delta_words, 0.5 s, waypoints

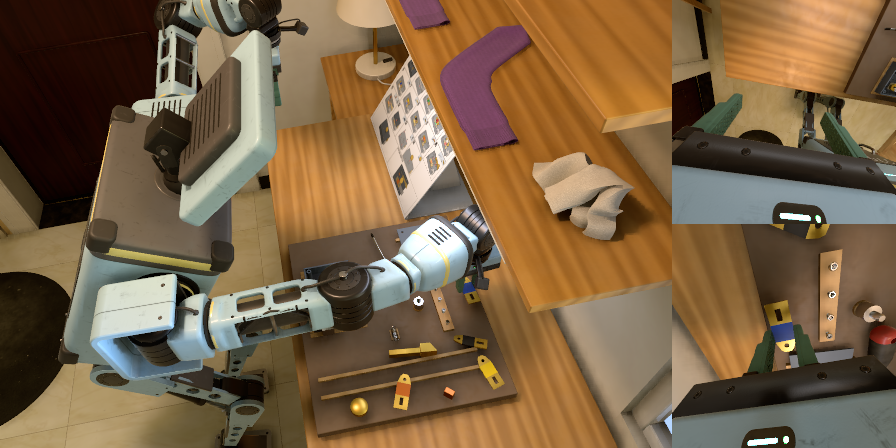R 222 1086 683, 1 100 -1, -97 0 -25, 27. L -208 828 1111, 0 100 0, 13 0 -99, 110. Base. Camera 1152, -6 78 63, 100 7 0

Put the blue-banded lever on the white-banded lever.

R left 76 up 17 away 1 cw 1 close 5 L right 0 B500500500
